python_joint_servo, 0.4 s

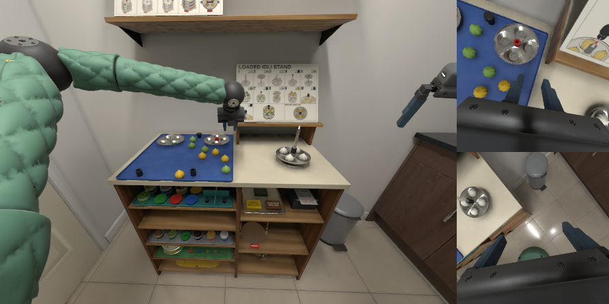R joints 139 69 -104 126 -76 99 -110, 571 -360 281, 33 -9 -94, -26 -97 0, 110. L joints 125 40 -117 111 78 -75 -91, 819 174 139, 55 17 -82, 30 -95 0, 36. Torso joints 452. Base. Camera 148 20 397, 85 20 -49, 23 -97 0
right.servo_j([2.424, 1.206, -1.808, 2.201, -1.332, 1.735, -1.917])
right.gripper.move(0.110)
left.servo_j([2.180, 0.690, -2.039, 1.932, 1.356, -1.301, -1.591])
left.gripper.move(0.036)
torso.move(0.452)
base.move(0.000, 0.000, 0.000)

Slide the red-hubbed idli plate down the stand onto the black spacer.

right.servo_j([2.423, 1.207, -1.809, 2.201, -1.333, 1.734, -1.918])
left.servo_j([2.127, 0.730, -2.084, 1.814, 1.312, -1.250, -1.659])
